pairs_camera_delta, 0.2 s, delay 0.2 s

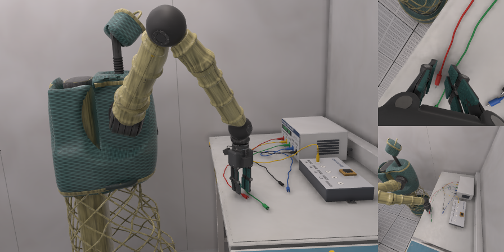R 199 230 1356, 5 97 24, 92 -14 36, 30. Base. Camera 1441, -5 -97 -24

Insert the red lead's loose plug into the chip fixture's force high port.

position x=+2 y=+4 z=-1 grip=-8 | base forward=+0 left=+0 turn_left=+0.0
